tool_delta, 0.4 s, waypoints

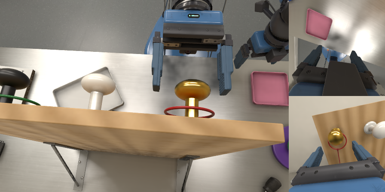R 51 318 123, -8 -1 -100, -100 -1 8, 94. L 286 589 296, 0 100 0, -99 0 -11, 94. Camera 769, -6 95 31, 100 7 0

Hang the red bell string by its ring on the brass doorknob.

R503499418500500500500 L499500500500500500500
